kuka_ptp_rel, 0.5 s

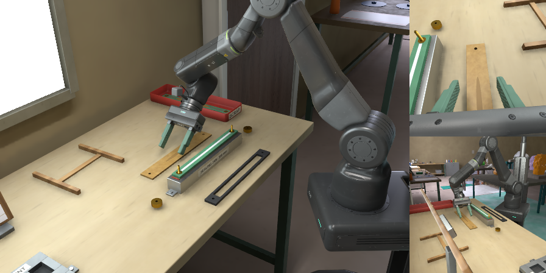R joints 30 45 79 55 65 65, 578 -151 40, 42 61 -67, 82 -57 0, 62. Torso joints 410. Base. Camera 458 975 705, 2 -87 -49, -100 0 -3

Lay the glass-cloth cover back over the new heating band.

PTP_REL {A1 0.11, A2 2.20, A3 0.09, A4 0.93, A5 -1.00, A6 -2.09}
